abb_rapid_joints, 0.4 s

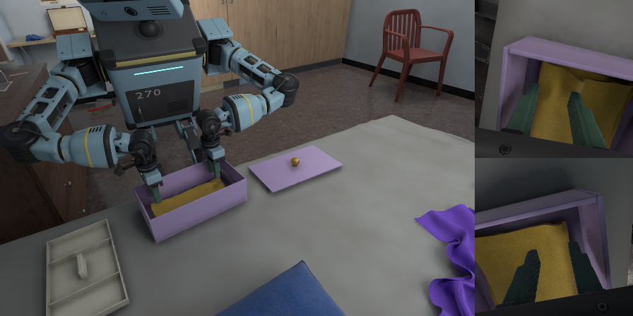R joints 103 35 -94 115 65 -83 -18, 425 -123 616, 0 -1 -100, -99 -17 0, 34. L joints 103 33 -96 120 65 -85 9, 387 102 621, -1 0 -100, 99 17 -1, 34. Torso joints 254. Base. Camera 1203 -100 1220, -79 29 -55, 38 92 -6
T_ROB_R: MoveAbsJ [103.0,34.8,-93.6,114.6,65.5,-83.4,-17.9], vmax, fine, tool0;
T_ROB_R: g_MoveTo 33.8;
T_ROB_L: MoveAbsJ [103.3,32.6,-95.7,120.0,64.8,-84.5,9.3], vmax, fine, tool0;
T_ROB_L: g_MoveTo 34.4;
Set_torso [253.9];
Set_base [0.0,0.0,0.0];

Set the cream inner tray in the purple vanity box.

T_ROB_R: MoveAbsJ [107.2,36.2,-89.8,118.5,71.2,-88.1,-17.3], vmax, fine, tool0;
T_ROB_L: MoveAbsJ [107.6,33.5,-91.2,124.2,71.4,-89.3,10.6], vmax, fine, tool0;
Set_base [0.1,0.2,0.0];
